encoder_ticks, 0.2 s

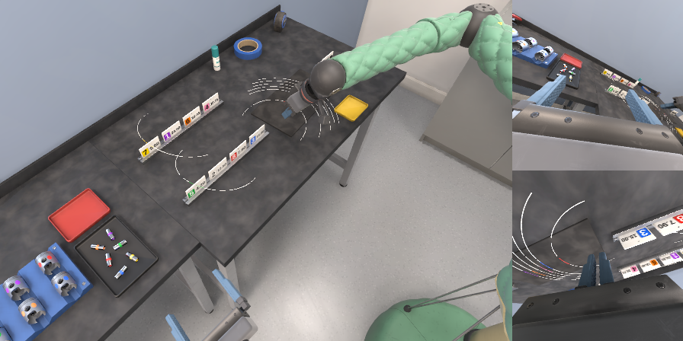R joints 63 82 -65 121 59 -78 81, 685 -540 88, 44 -21 -87, 61 78 12, 8. L joints 48 43 -53 118 23 -27 -123, 817 48 160, 74 -67 -7, -63 -72 29, 110. Torso joints 561. Camera 675 193 826, 9 -56 -82, -99 -14 -1
2761,2985,1311,3429,2721,1165,2967,8,2590,2543,1445,3386,2310,1737,649,110,561

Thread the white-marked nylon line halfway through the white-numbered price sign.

2754,3009,1317,3444,2746,1109,3056,9,2590,2543,1445,3386,2310,1736,649,110,561
